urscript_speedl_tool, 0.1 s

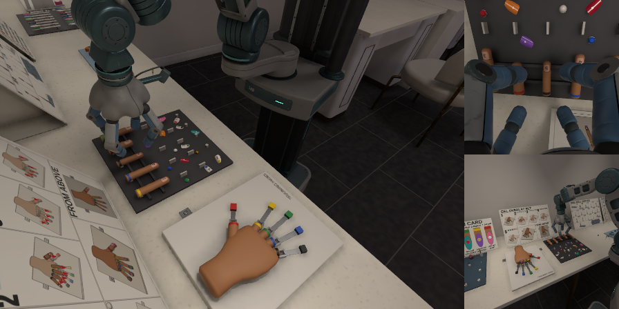R -203 413 456, -8 99 11, -12 10 -99, 62, tips 0 -38 158, 43 0 158, 0 43 158, -43 0 158. Base. Camera 510, 6 70 71, 100 -9 0

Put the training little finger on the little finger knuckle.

speedl(in_tool([-0.025, 0.029, 0.056, 0.00, 0.00, 0.00]), a=5)
rq_move(185)
set_thumb([0.000, -0.031, 0.000])
set_index([-0.037, 0.000, 0.000])
set_middle([0.000, -0.037, 0.000])
set_ring([0.037, 0.000, 0.000])
set_base([0.000, 0.000, 0.00])
